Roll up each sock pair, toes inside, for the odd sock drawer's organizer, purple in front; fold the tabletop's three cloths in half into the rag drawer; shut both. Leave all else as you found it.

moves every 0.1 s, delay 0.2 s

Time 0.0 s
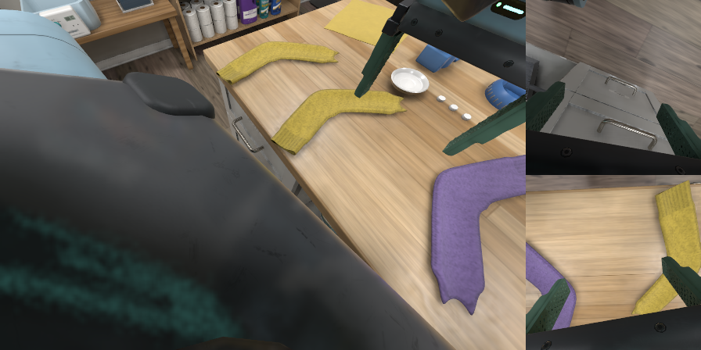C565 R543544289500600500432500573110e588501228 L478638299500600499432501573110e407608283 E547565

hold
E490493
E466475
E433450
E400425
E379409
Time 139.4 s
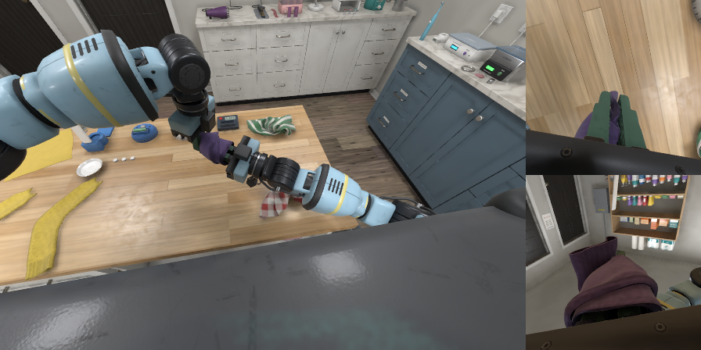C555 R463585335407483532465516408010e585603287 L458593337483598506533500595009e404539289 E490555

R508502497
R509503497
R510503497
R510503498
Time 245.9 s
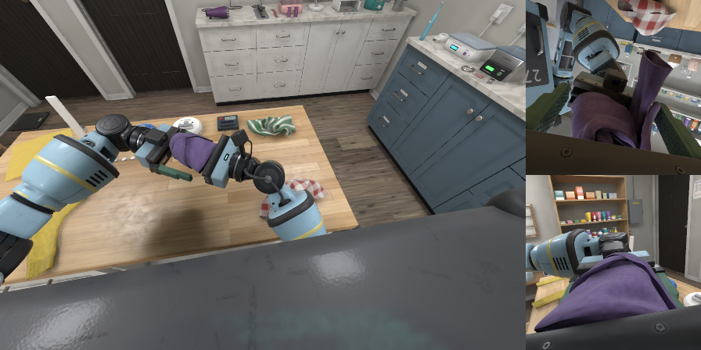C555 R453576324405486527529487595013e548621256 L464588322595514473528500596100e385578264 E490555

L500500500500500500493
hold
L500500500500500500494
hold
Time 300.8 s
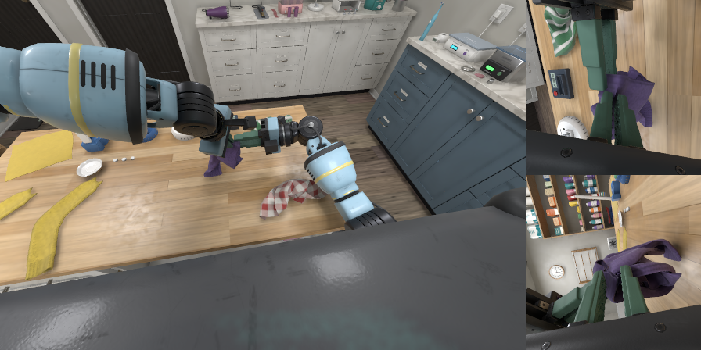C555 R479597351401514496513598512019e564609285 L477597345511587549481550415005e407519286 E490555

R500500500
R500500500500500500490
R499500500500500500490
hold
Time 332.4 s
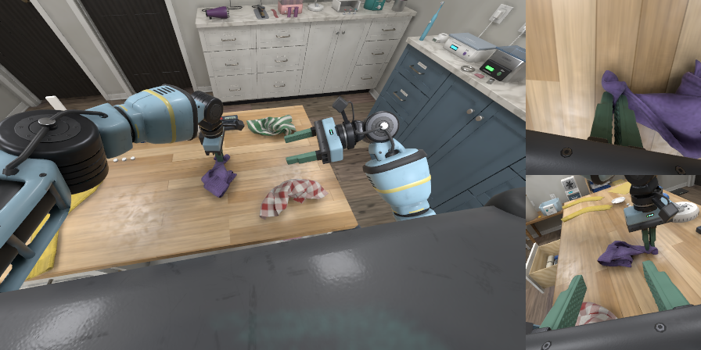C555 R516590334406534500500500600068e595609273 L462631358500600500500500400005e426550295 E490555

L501477494
L502472492
L501471491500500500500
L501470492e490477497
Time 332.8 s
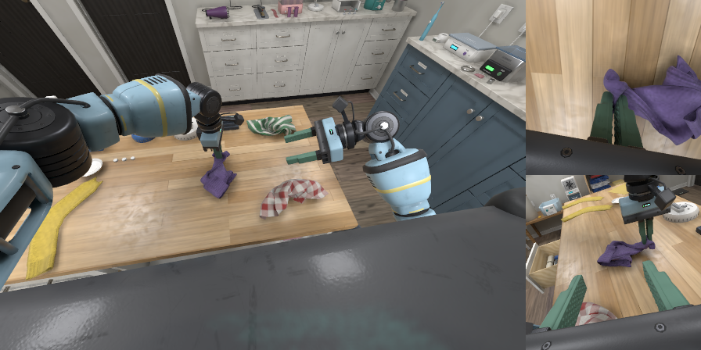C555 R516589334406534500500500600068e595609273 L462622356500600500500500400005e421543294 E490555

L501469492500502500500e491477497
L502469492499505500500e492480496
L501468493499508500500e492482496
L500466494500511500500e492481495
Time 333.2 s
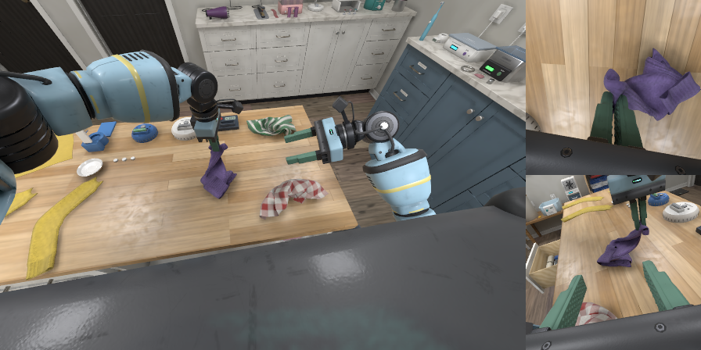C555 R516590334406534500500500600068e595609273 L463608352500600500497500400005e417534293 E490555

L500466493500513500500e493482495
L500465494500514500500e495481495
L500466494499514500500
L500466494499514500500
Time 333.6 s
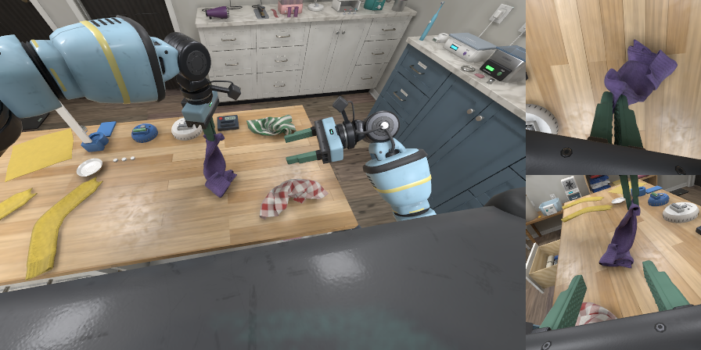C555 R516589334406534500500500600068e595609273 L463593350500600501478501402005e414526291 E490555

L500465494500514500500
L499467494500513500500
L500470494500512500500
L500479496500509501500
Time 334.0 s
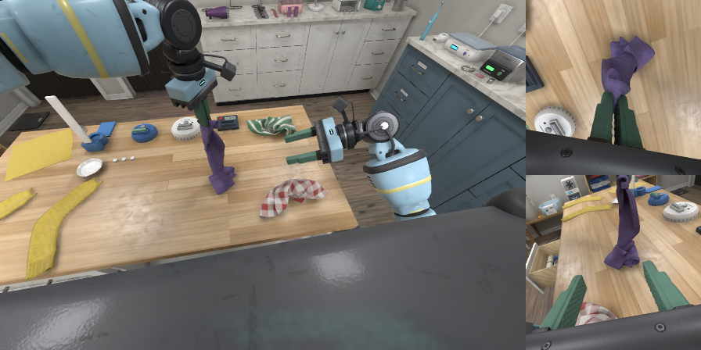C555 R516589334406534500500500600068e595609273 L463580347500600501461501408005e412521289 E490555

L500486498500506501500
L500493499499503500500e503493499
Le502495499
hold
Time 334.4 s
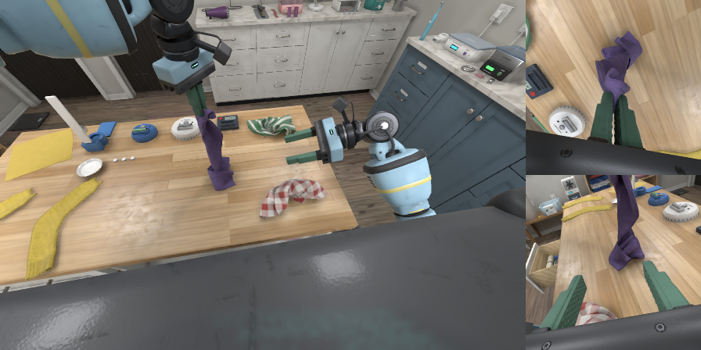C555 R516589334406534500500500600068e595609273 L463571346500600500450500413005e412516287 E490555

hold
hold
hold
hold
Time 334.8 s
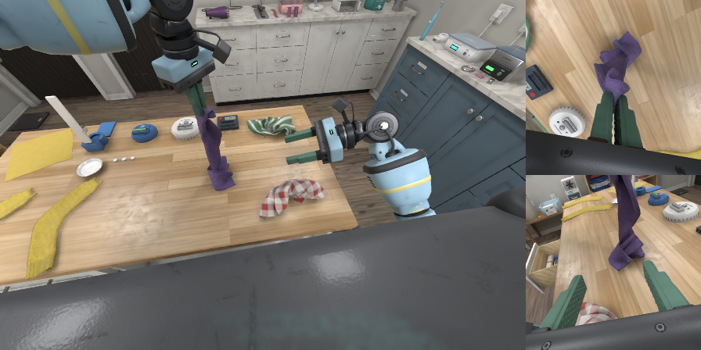C555 R516589334406534500500500600068e595609273 L463571346500600500450500413005e412515287 E490555

hold
L500500500500501500500
L500499499
L500495499500503500500
L499489499500507500500
L499482498500512500500
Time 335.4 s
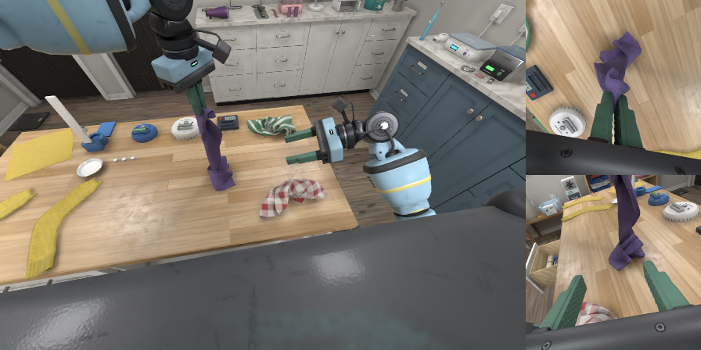C555 R516589334406534500500500600068e595609273 L463571346500600500449500414005e412515287 E490555

L498477497500515500500
L498473497500517500500
L497473497500518501500
L497475497500519501500
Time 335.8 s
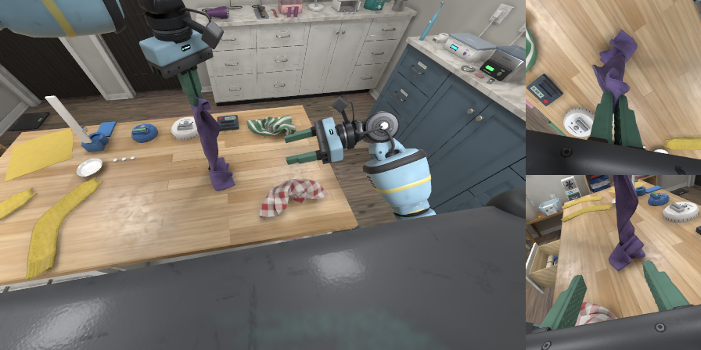C555 R516589334406534500500500600068e595609273 L462563345500600500434500425005e412513286 E490555

L496479498500518500500
L495484500500518500500
L493489500500518500500
L492492501500518500500e499496499
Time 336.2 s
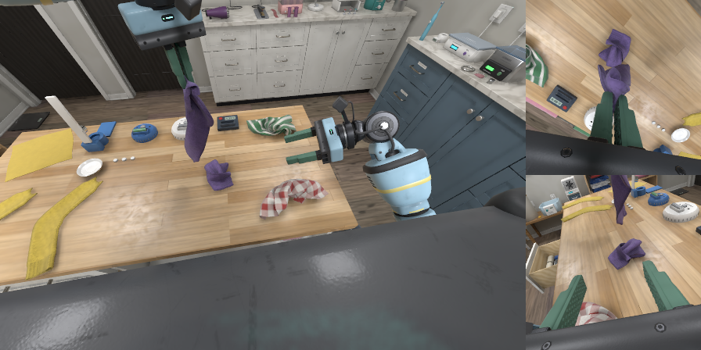C555 R516589334406534500500500600068e595609273 L460552344500600500414500448005e412509285 E490555

L491493501500518500500
L492494501500519501500
L492493501500519501500
L492494502500518500500
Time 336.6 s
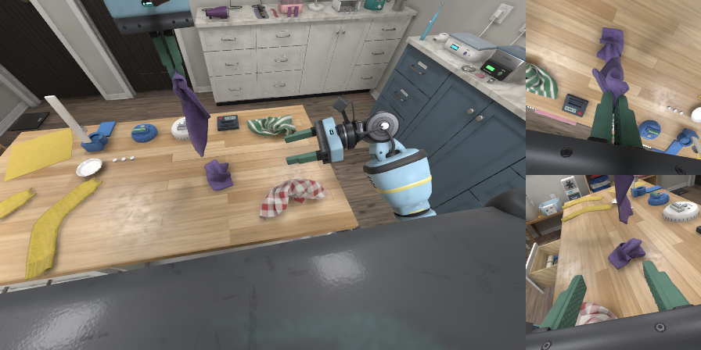C555 R516589334406534500500500600068e595609273 L457548344500600500403500474005e411508284 E490555

L491494502500518500500
L491494501500518500500
L492494501500518500500
L492494501500517500500e499497499
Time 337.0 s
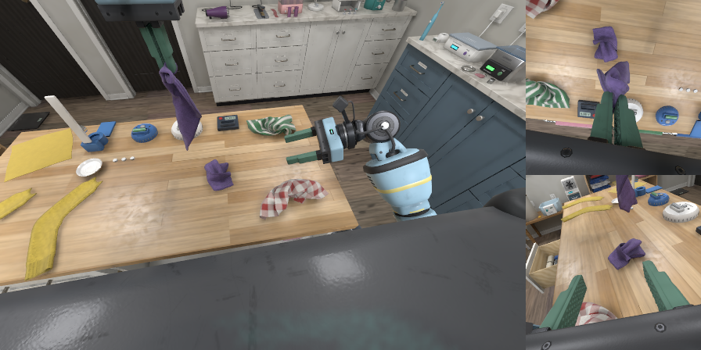C555 R516589334406534500500500600068e595609273 L453545345500600500400500501005e409509283 E490555

L493495501500515501500
L495496501500511501500
L497498500500508500500
L499499500
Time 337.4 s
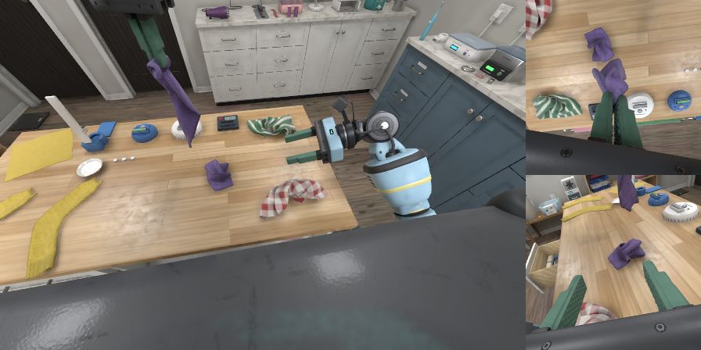C555 R516589334406534500500500600068e595609273 L450543346500600500403500523005e409508283 E490555

L499500500
hold
hold
hold
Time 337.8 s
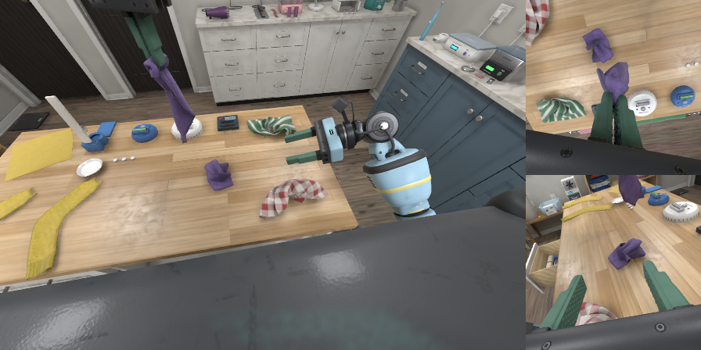C555 R516589334406534500500500600068e595609273 L450543346500600501403500526005e408508283 E490555

hold
E504500
E523498
E554495
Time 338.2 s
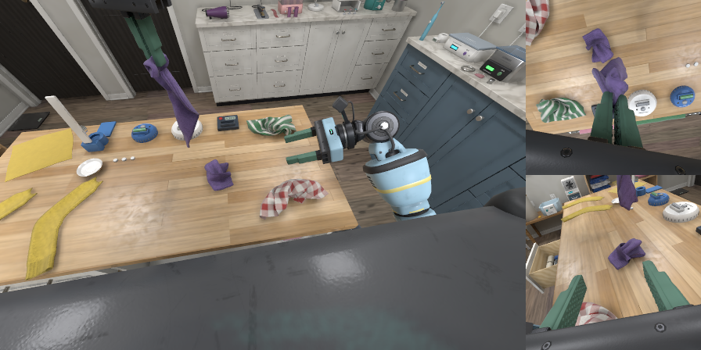C555 R516589334406534500501500600068e595609272 L450543346500600500403500526005e409508283 E490555

E585492
E603491
E599491
E574493
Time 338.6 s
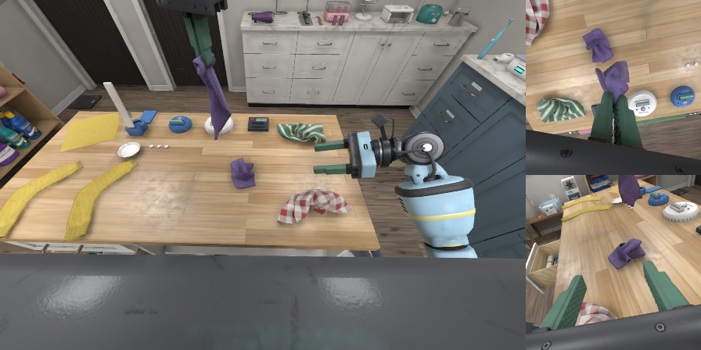C554 R540590327409534522524500597068e602609249 L478543354500600500412500548005e423509303 E504554

hold
hold
hold
hold
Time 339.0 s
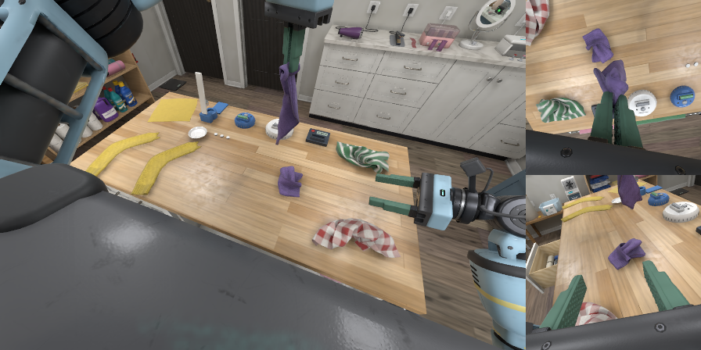C552 R567590310420534549553500585068e603610216 L517544354500600500431500573005e449509323 E522552

hold
hold
hold
hold
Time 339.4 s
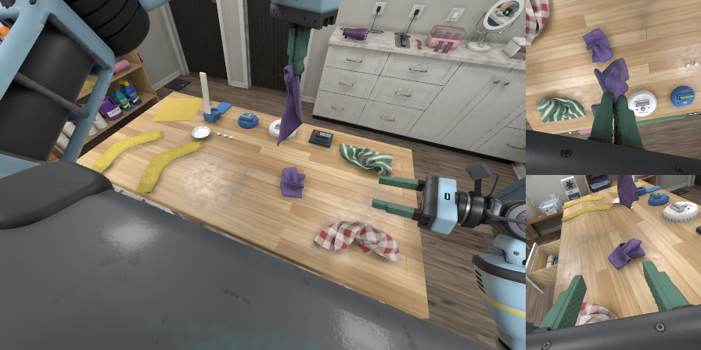C552 R568590310420534550553500585068e603610216 L518544354500600500432500573005e449509323 E522552

hold
hold
hold
hold
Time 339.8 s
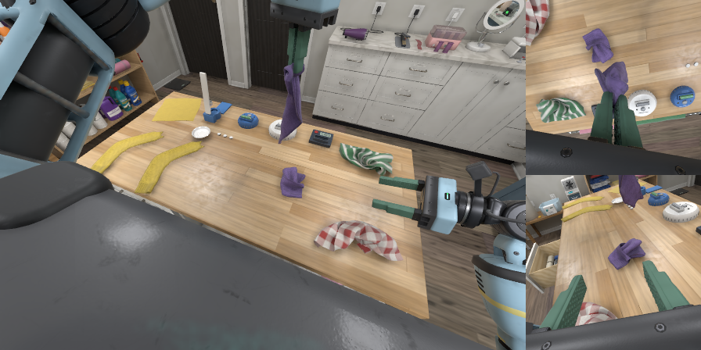C552 R568590310420534550553500585068e603610216 L518544354500600500432500573005e449509323 E522552

hold
hold
hold
hold
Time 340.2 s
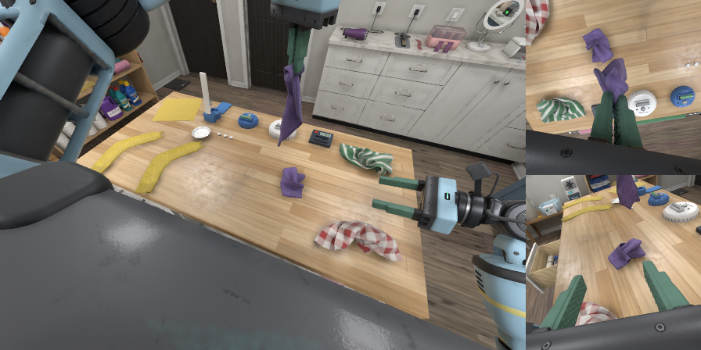C552 R568590310420534550553500585068e603610216 L518544354500600500432500573005e449509323 E522552

hold
hold
hold
hold
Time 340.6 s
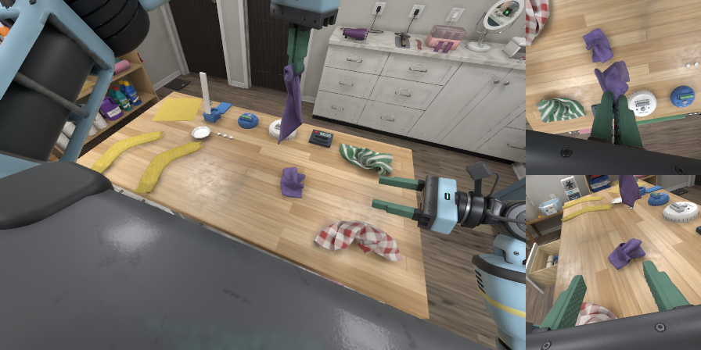C552 R568590310420534550553500585068e603610216 L518544354500600500432500573005e449509323 E522552

hold
hold
hold
hold
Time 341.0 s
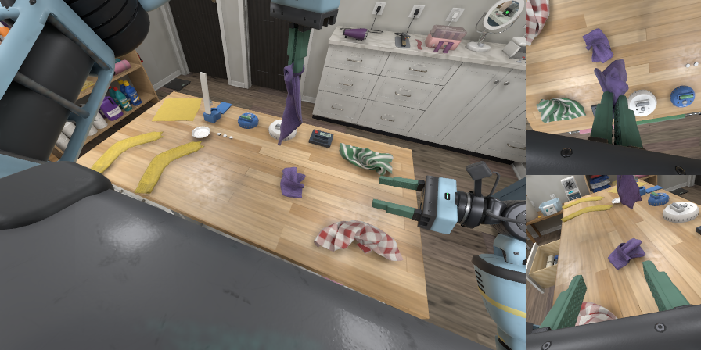C552 R568590310420534550553500585068e603610216 L518544354500600500432500573005e449509323 E522552

hold
hold
hold
hold
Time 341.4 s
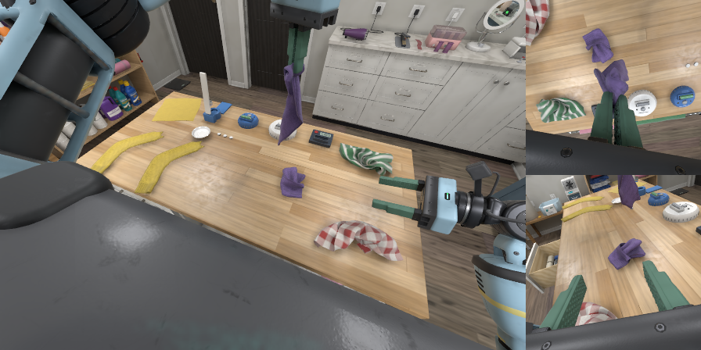C552 R568590310420534550553500585068e603610216 L518544354500600500432500573005e449509323 E522552

hold
hold
hold
hold
